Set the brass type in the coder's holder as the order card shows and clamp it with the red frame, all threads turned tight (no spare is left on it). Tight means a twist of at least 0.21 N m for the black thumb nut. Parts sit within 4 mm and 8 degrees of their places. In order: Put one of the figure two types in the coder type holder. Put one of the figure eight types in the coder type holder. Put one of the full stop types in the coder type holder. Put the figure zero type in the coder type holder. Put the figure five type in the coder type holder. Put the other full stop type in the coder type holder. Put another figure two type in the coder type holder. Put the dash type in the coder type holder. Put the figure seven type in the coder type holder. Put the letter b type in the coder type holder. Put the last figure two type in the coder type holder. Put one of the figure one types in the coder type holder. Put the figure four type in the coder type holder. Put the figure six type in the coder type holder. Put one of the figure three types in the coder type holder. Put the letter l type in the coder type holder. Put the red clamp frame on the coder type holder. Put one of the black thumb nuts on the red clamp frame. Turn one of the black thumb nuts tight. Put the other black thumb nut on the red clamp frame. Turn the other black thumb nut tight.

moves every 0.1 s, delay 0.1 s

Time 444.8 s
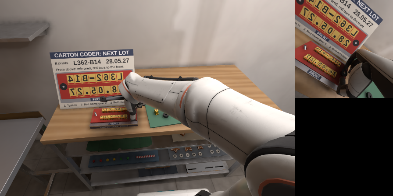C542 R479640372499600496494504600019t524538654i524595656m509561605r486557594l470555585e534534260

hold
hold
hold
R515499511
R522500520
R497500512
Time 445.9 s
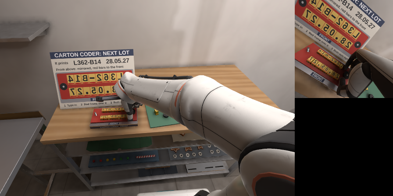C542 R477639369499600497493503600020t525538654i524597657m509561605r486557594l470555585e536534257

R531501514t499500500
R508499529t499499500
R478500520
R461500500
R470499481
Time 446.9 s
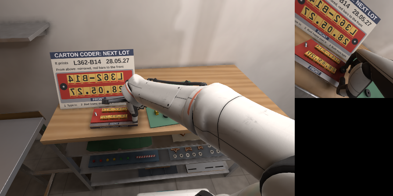C542 R484640369499600496494504600020t525538654i524597657m509561605r486557594l470555585e537534255

R477500521
R460499501
R470498484
R491499481t509506499
R522501486
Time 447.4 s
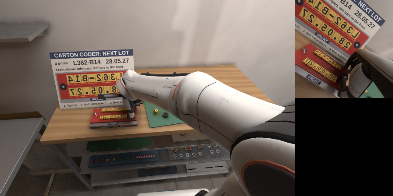C542 R475640373500600496494504600020t523537655i524595656m509561605r486557594l470555585e534534261

R540500496t501501500
R530500512t499500500
R506499524
R477499516
R460499499
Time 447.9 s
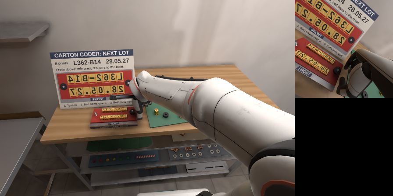C542 R486640376499600496494504600019t524538655i524595656m509561605r486557594l470555585e534534260

R469499484
R490500481t509506499
R522500486
R540499495t501501500
R530500513i500499500
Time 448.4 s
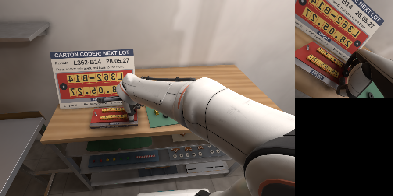C542 R479640371500600496494504600019t525538654i524596657m509561605r486557594l470555585e535534259

R506500525t499499500
R477500516
R460499498
R469498483
R488498478t511504500
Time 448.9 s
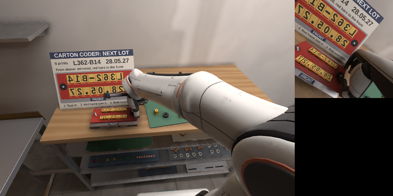C542 R477640375500600495493505600023t513534655i524595657m509561605r486557594l470555585e532534262

R520500484t507503500
R538500494t502501500
R518500502t500500501i500498499
R487499507t499500500
R482499506
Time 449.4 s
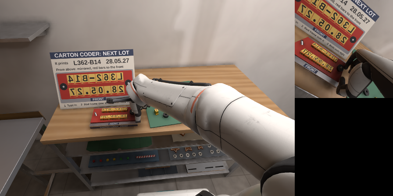C542 R482640371499600496494504600020t525538655i524595657m509561605r486557594l470555585e535534259

hold
R500499500
hold
R501500500501499500500
R501500500500492500500
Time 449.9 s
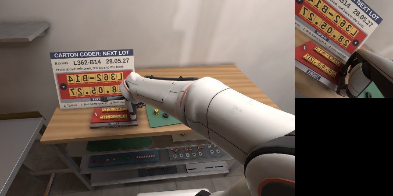C542 R479640372499600496494504600019t524538655i524595656m509561605r486557594l470555585e534534260

R501500500500485500500
R501500500500482501500
R501500500500481501500
R501500500500481501500
R501500500500483501500
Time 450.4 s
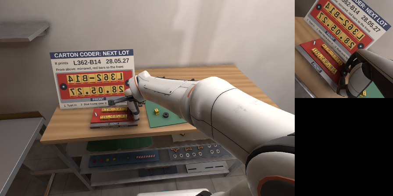C542 R479640372501600496468504595019t524538655i524595656m509561605r486557594l470555585e534534259

R501500500501489501500
R501499500
hold
hold
Rt500502500i500498500
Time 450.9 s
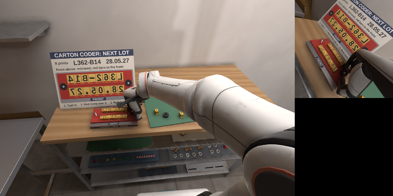C542 R479640372501600497452503588019t524538655i524595656m509561605r486557594l470555585e534534260

Rt500507500i501492500
Rt500511500i501488500
Rt500500499i500499499
Rt500503497i501495496m500500497r500500497l500501498
Rt502511493i503488492m500499495r500500496l501500496
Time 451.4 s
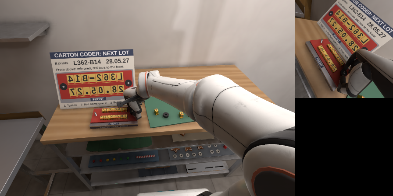C542 R479640372501600497452503588012t524543655i524591657m509561605r486557593l470555585e534534260

Rt502517493i503482491r500500496l501500496
Rm500500495r500500496l501501496
R501498499500500500500t502517494i503481492m500500495r500500496l501501496
Rr500501496
Rm500500496r499501496l500501497
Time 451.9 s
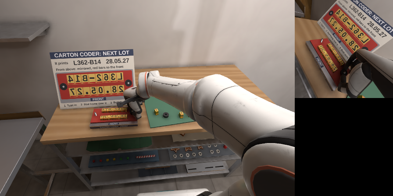C542 R479640372501600497452503588008t524546653i525590655m509561597r486557587l471557578e534534260

R501499499500501500500m500500496r499501496l500501497
R501500499500507500500
R501500499500515500500m500501497r500501497l500501497
R501499498500518500500
R500499498500519500500t504517493m500502498r500502498l500501498
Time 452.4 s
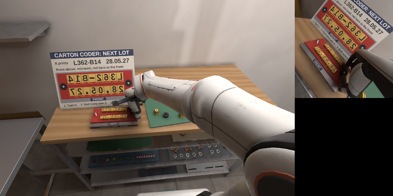C542 R479640372500600496469504595008t522546653i525590656m509562591r486559581l469558573e534534259

R500500499500520500500
R500500499501519499500t506517493m500502498r499502499
R500499499501513499500
hold
hold
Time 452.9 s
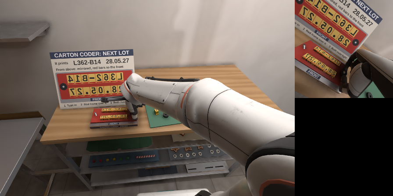C542 R479640372499600497494503600009t520546653i525589656m509564589r485561580l469559572e534534260

R500500499500509499500
R500500499500517500500t508517493r500501499
R500500499500520500500
R500500499499519499500
R500500500499512499500t509517493
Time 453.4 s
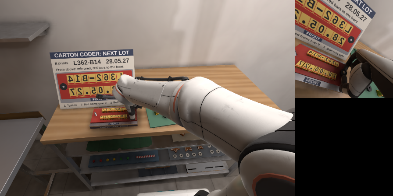C542 R479640372498600497520504598009t519546653i525589656m509564589r486561579l469559572e532534263

R499500500
Rt510518492i503483492
hold
R499500500500502500500
R499500500500508500500
R499500499500514500500
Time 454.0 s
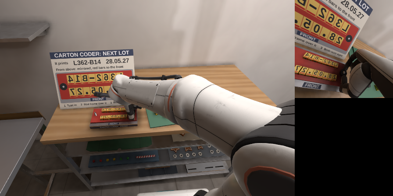C542 R479640372498600497525504597009t519546653i525588656m509564589r486561579l469559572e532534264

R499500499499516499500t511518492
R500500499499516499500
R500500500500510500500
hold
hold
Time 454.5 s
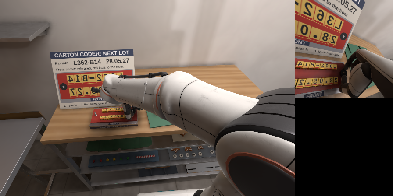C542 R479640372497600497545504589009t520546653i525588656m509564589r486561579l469559572e529534267

Rt509514494i502487494
Rt503505498i501495498
Rt500499500i500501500
Rt500499500
Rt501498500i500502500
R501500499t501498500i500502500
Rt501495501i499505500m500499502r500499502l500499502
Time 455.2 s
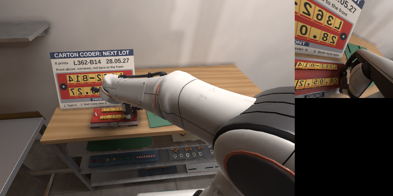C542 R479640372497600497546504589012t518544653i525590656m509564589r486561579l469559572e529534267

Rt503494501i499506500m500499508r500500505
Rt503496501i499503500m500499508r500498505l501497507
Rt504498500m500500509r500497509l501499505
Rt502500500m500499508l502497505
Rm500499507r500501505l501498504
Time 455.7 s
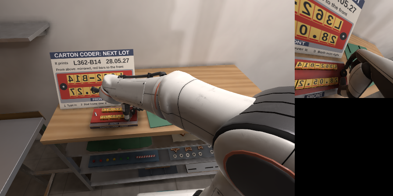C542 R479640372497600497546504589020t522538654i524595656m509563598r486559586l469556578e529534267

Rr500500503l501498504
Rr500500503
Rt500500501l500501502
R501499500500499500500r500499501
R501498500500493500500l500501501
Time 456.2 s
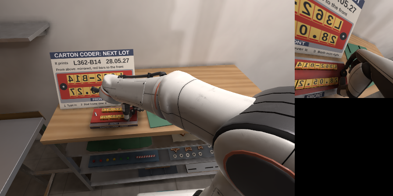C542 R479640372497600497546504589020t523538654i524595656m509562605r486558593l470555584e529534267

R501497500500486500500
R501497500500482500500
R501498500500482500500
R501499500500482501500
R501499500500482501500
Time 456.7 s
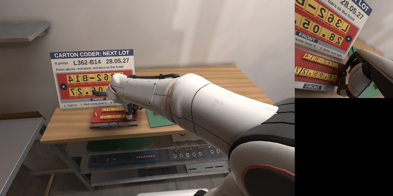C542 R479640372499600496522504597020t523538655i524595656m509562605r486557593l469555584e532534263

R501498500501483501500
R501498500501483501500
R501499500500482501500
R501500500500482501500
R501499500500482501500
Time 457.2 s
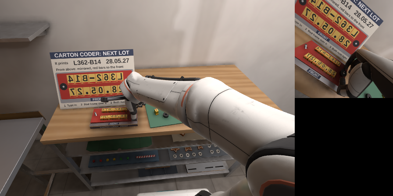C542 R479639372500600496487504599020t523538655i524595656m509562605r486557593l470555584e534534259

R501499500500482501500
R501500500500483501500
R501500501500484501500
R501499501500490501500
hold
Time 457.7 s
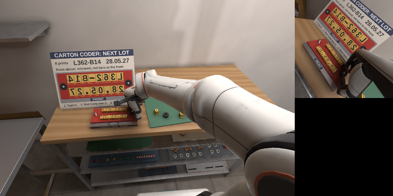C542 R479640372501600497455503589020t523538655i524595656m509562605r486557593l470555584e534534260

hold
R501500499500500500500
hold
R500501499
R500503499
hold
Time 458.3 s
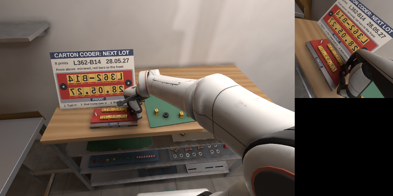C542 R479640372501600497452503588020t523538655i524595656m509562605r486557593l470555584e534534260

hold
hold
Rt501506500i501495501
Rt501511500i501489501
Rt500501500i500499500
Rt500503498i500497497m500500499r500500499l501500499
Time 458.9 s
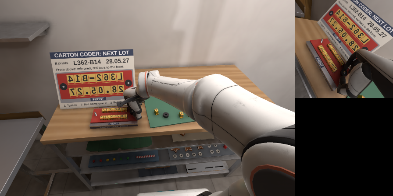C542 R479640372501600497452503588012t524543655i525591657m509562605r486557593l470555584e534534260

Rt501510495i502490494m500500496r500500496l501501497
R501500500t502518492i503483491m500500495l501501496
Ri503483492m500500495r500500496l501501496
Rt502518492i503482492m500500495r500500496l501501496
Rm500500496r500500496
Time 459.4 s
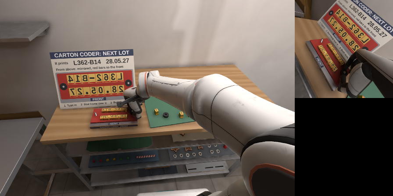C542 R479641372501600497452503588008t524546653i525589655m509562600r486557589l470556580e534534260

Rm500500496r500501496l500501497
Rm500500496r500501496l500501497
R501499499500504500500
R501499499500512500500m500501496r499501496l500501497
R501499499500517500500
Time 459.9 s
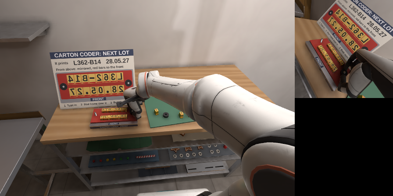C542 R479641372501600497454503589008t524546653i525589655m509562593r486558583l470558575e534534260

R501499499500519499500
R501499499500520499500t505518492m500501498r500502499l500501499
R502499499500520500500
R502499500500516500500
R502499500500509500500t509518492r499502499
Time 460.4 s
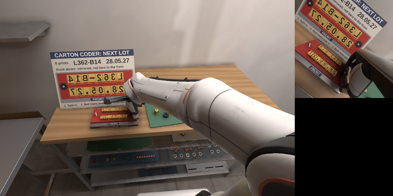C542 R479641372500600496487503599009t519546653i525589655m509564589r486560580l469560573e534534260

hold
hold
R503499500500510500500
R503499499500517500500
R502499499500513500500
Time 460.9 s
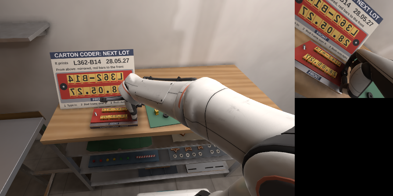C542 R479641372499600496498504600009t519546653i525588655m509564589r485561580l469560572e534534261

hold
Rt511519492
hold
Rt508515494i502487494
Rt501505498i500496498
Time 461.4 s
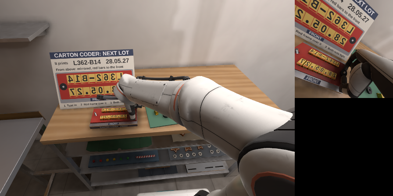C542 R479641372499600496509504600009t521546654i525588655m509564589r485561580l469560572e533534262

R499499500t498499500i500501500
Rt498498500i500502500
Ri500502500
Rt500498500i500502500
Rt501495500i499504500m500499503r500499502l500499502
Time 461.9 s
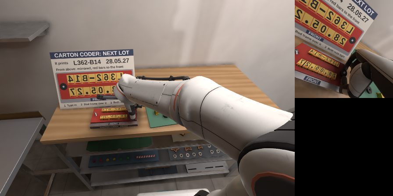C542 R479640372499600496509504599013t518543654i525590656m509564589r485561580l469560572e533534262

Rt503493501i499505500m500499508r500500505l500500504
Rt504496501i499503501m500497510r500498505l500498505
Rm499499510r501495506l501497508
Rt502501500m499500508r500497506
Rr500498505l501500503
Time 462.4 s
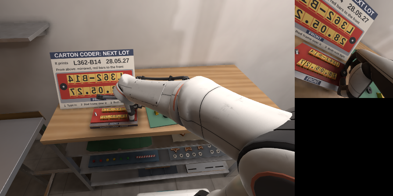C542 R479640372499600496509504599020t522537655i524595656m509561599r486558586l468557578e533534262

Rt501500500m500500503l501500502
Rm500500502r500500503l501500502
hold
R501498500t500497500i500502500r500501502l501499502
R501490499r500501502
R503482499
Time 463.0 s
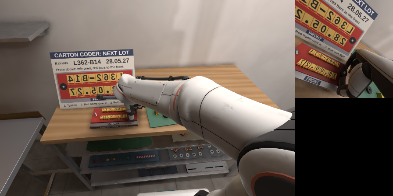C542 R479640372499600496510504599020t523537655i524596657m509561605r486557593l470556584e533534262

R516478500500498500500
R532480500500497500500
R544486500500496500500
R548493500501495500500
R548500499501495499500
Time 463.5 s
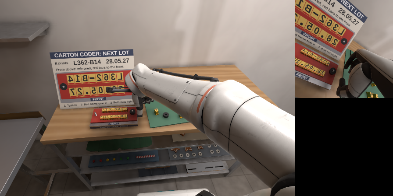C542 R494631372499600497504503600023t523535655i524597657m509562605r486557594l470555585e538535249

R549504499501495499500
R547508500501495499500
R544512500501496499500
R535512500500497499500
R524510500500498499500
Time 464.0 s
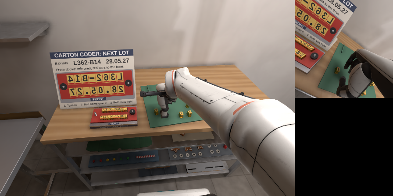C542 R516634372499600498496502600023t523535655i524597657m509562605r486557594l470555585e535536243

R512505499
hold
hold
R500500500
hold
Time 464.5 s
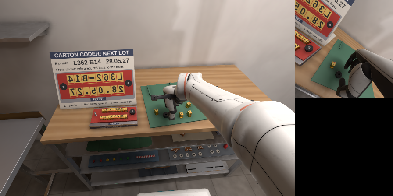C542 R523637372500600498494502600023t523535655i524597657m509562605r486557594l470555585e533536244

hold
R500500500
hold
R500500500
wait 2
R498505500
R496511501
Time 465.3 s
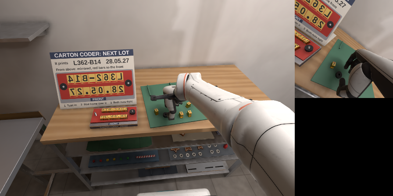C542 R522638372500600498494502600023t523535655i524597657m509562605r486557594l470555585e533535244

R497515501
R499516500
R500516499
R500513499
R500508499
